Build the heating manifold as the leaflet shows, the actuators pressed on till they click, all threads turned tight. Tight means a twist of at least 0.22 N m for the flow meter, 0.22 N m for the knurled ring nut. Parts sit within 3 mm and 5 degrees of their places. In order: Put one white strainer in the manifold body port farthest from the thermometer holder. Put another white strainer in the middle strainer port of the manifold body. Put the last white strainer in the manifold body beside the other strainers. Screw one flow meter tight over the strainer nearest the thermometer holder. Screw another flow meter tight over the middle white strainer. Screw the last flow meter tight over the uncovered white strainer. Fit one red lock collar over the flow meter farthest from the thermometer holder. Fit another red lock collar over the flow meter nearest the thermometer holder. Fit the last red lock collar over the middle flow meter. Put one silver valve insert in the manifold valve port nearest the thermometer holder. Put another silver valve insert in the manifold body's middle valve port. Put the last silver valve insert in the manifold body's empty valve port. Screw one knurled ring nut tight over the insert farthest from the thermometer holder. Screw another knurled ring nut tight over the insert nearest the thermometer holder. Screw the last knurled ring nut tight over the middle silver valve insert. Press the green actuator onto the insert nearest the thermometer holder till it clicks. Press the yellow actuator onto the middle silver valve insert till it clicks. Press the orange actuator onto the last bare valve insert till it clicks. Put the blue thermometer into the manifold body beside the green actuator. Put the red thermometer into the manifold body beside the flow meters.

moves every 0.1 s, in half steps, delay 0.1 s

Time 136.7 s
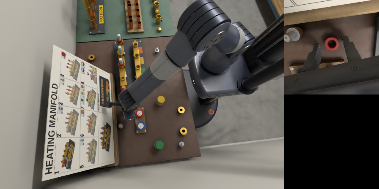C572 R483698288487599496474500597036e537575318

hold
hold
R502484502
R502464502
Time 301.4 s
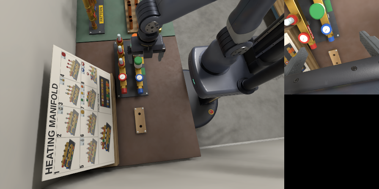C572 R505643335500600500599500512110e578543350

hold
hold
hold
hold
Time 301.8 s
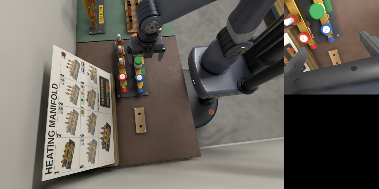C572 R505643335500600500599500511110e578543350

hold
hold
hold
hold
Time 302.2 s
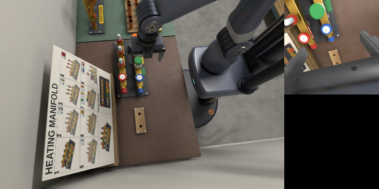C572 R505643335500600500599500511110e578543350

done
